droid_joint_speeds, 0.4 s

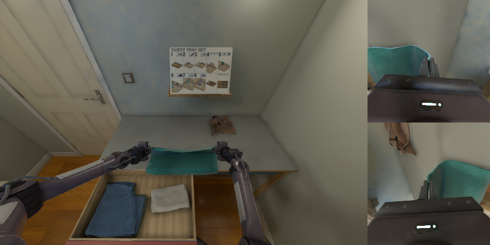R joints 6 -4 11 83 -16 -43 -90, 625 -215 926, 71 14 -69, -70 0 -72, 3. L joints 44 49 -80 84 -7 -32 -3, 625 239 927, 72 -6 -69, 69 -1 72, 4. Torso joints 901. Base. Head 0 43. Camera 139 1 1618, 73 0 -68, 0 -100 0

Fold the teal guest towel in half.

[-0.26, -0.02, -0.01, 0.24, -0.03, -0.01, 0.04, 1.00, -0.12, 0.14, -0.05, 0.22, 0.13, -0.08, -0.02, 1.00, 0.000, 0.000, 0.000, 0.000, 0.00, 0.00]
